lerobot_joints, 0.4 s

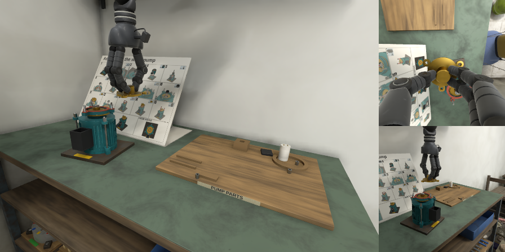R joints 96 37 -111 110 -72 -2 2, 705 -173 233, 1 0 -100, -94 33 -1, 23, tips 0 -23 176, 15 23 178, -15 23 178. Torso joints 903. Base. Camera 141 -498 303, 93 20 -30, 22 -97 4
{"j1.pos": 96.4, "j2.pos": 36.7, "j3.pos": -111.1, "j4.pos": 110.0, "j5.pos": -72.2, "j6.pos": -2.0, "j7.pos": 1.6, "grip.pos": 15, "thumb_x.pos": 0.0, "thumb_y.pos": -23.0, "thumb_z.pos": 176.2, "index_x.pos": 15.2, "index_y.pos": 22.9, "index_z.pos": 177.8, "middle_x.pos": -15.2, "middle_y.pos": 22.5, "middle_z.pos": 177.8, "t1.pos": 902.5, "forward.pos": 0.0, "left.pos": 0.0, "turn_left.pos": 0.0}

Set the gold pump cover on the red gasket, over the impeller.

{"j1.pos": 96.0, "j2.pos": 27.2, "j3.pos": -111.8, "j4.pos": 109.7, "j5.pos": -70.6, "j6.pos": -1.6, "j7.pos": 25.0, "grip.pos": 6, "thumb_x.pos": 0.0, "thumb_y.pos": -10.0, "thumb_z.pos": 171.1, "index_x.pos": 15.2, "index_y.pos": 13.3, "index_z.pos": 174.3, "middle_x.pos": -15.2, "middle_y.pos": 13.3, "middle_z.pos": 174.5, "t1.pos": 901.1, "forward.pos": 0.0, "left.pos": 0.0, "turn_left.pos": 0.0}
